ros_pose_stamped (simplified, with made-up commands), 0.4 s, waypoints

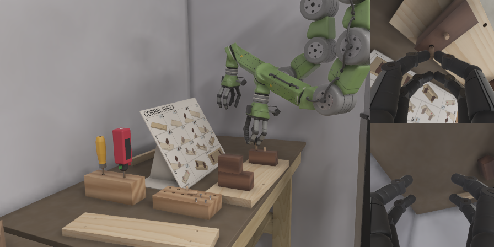R 422 -484 205, 11 -9 -99, 64 77 0, 58, tips 18 -37 147, 18 37 147, -18 37 147, -18 -37 146. L 345 -90 112, 19 7 -98, -34 94 0, 4, tips 18 9 147, 18 -11 146, -18 -4 145, -18 10 145. Base. Camera 481 1224 420, 9 -98 -17, -100 -9 -4
right_pose: {position: {x: 0.4220, y: -0.4838, z: 0.2051}, orientation: {x: 0.341, y: 0.937, z: -0.025, w: 0.066}}
right_gripper: {position: 0.0577}
right_thumb: {thumb_x: 0.0181, thumb_y: -0.0369, thumb_z: 0.1465}
right_index: {index_x: 0.0184, index_y: 0.0368, index_z: 0.1465}
right_middle: {middle_x: -0.0184, middle_y: 0.0368, middle_z: 0.1467}
right_ring: {ring_x: -0.0184, ring_y: -0.0369, ring_z: 0.1464}
left_pose: {position: {x: 0.3450, y: -0.0905, z: 0.1121}, orientation: {x: -0.174, y: 0.979, z: 0.020, w: 0.101}}
left_gripper: {position: 0.0037}
left_thumb: {thumb_x: 0.0183, thumb_y: 0.0090, thumb_z: 0.1467}
left_index: {index_x: 0.0184, index_y: -0.0106, index_z: 0.1464}
left_middle: {middle_x: -0.0184, middle_y: -0.0039, middle_z: 0.1446}
left_ring: {ring_x: -0.0184, ring_y: 0.0097, ring_z: 0.1448}
base: {forward: 0.0000, left: 0.0000, turn_left: 0.000}

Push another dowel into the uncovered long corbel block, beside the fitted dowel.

right_pose: {position: {x: 0.4219, y: -0.4837, z: 0.2051}, orientation: {x: 0.341, y: 0.937, z: -0.025, w: 0.066}}
right_gripper: {position: 0.0575}
right_thumb: {thumb_x: 0.0181, thumb_y: -0.0361, thumb_z: 0.1467}
right_index: {index_x: 0.0184, index_y: 0.0364, index_z: 0.1463}
right_middle: {middle_x: -0.0184, middle_y: 0.0364, middle_z: 0.1464}
right_ring: {ring_x: -0.0184, ring_y: -0.0364, ring_z: 0.1468}
left_pose: {position: {x: 0.3454, y: -0.0908, z: 0.1083}, orientation: {x: -0.181, y: 0.978, z: 0.022, w: 0.101}}
left_gripper: {position: 0.0000}
left_thumb: {thumb_x: 0.0183, thumb_y: 0.0037, thumb_z: 0.1447}
left_index: {index_x: 0.0184, index_y: -0.0030, index_z: 0.1435}
left_middle: {middle_x: -0.0184, middle_y: -0.0021, middle_z: 0.1437}
left_ring: {ring_x: -0.0184, ring_y: 0.0077, ring_z: 0.1438}
base: {forward: 0.0001, left: 0.0002, turn_left: 0.000}
